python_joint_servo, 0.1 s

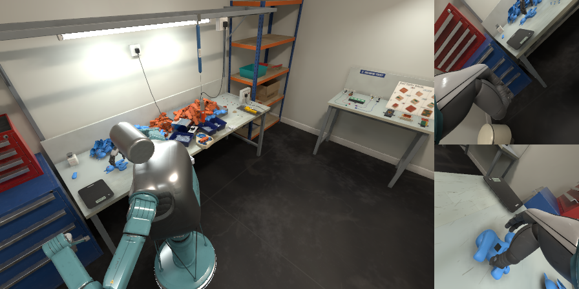R joints 34 67 -22 63 107 -74 -78, 461 -525 61, 0 1 -100, 59 81 1, 77, tips 15 1 124, 21 93 125, 4 93 126. L joints 38 60 -24 127 75 -74 -5, 432 231 167, 0 0 -100, -62 79 0, 0, tips 21 -44 80, 17 -47 124, 6 -43 75. Torso joints 253. Base. Camera -168 784 1110, -9 -80 -59, -99 11 -1
right.servo_j([0.587, 1.175, -0.382, 1.098, 1.869, -1.294, -1.369])
right.gripper.move(0.077)
right.move_thumb(0.015, 0.001, 0.124)
right.move_index(0.021, 0.093, 0.125)
right.move_middle(0.004, 0.093, 0.126)
left.servo_j([0.662, 1.055, -0.423, 2.219, 1.316, -1.289, -0.083])
left.gripper.move(0.000)
left.move_thumb(0.021, -0.044, 0.080)
left.move_index(0.017, -0.047, 0.124)
left.move_middle(0.006, -0.043, 0.075)
torso.move(0.253)
base.move(0.000, 0.000, 0.000)

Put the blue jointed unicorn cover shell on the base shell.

right.servo_j([0.630, 1.147, -0.399, 1.041, 1.839, -1.307, -1.398])
right.gripper.move(0.078)
right.move_thumb(0.015, 0.000, 0.125)
right.move_index(0.021, 0.093, 0.126)
left.move_index(0.017, -0.048, 0.125)
left.move_middle(0.006, -0.043, 0.074)
